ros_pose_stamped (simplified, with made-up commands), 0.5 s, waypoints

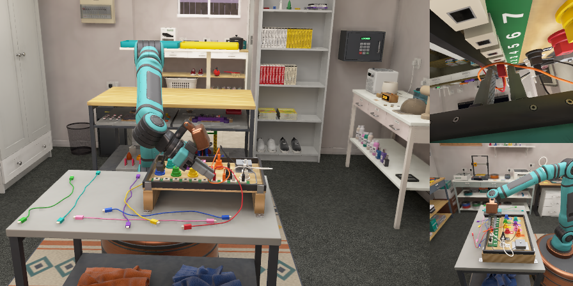R 540 524 112, -31 75 -58, -92 -39 0, 22. Camera 1609 1023 568, -87 -39 -29, -42 91 2
pose: {position: {x: 0.5402, y: 0.5242, z: 0.1123}, orientation: {x: -0.741, y: 0.493, z: 0.380, w: 0.253}}
gripper: {position: 0.0216}

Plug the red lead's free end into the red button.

pose: {position: {x: 0.5580, y: 0.5155, z: 0.1719}, orientation: {x: -0.781, y: 0.497, z: 0.318, w: 0.206}}
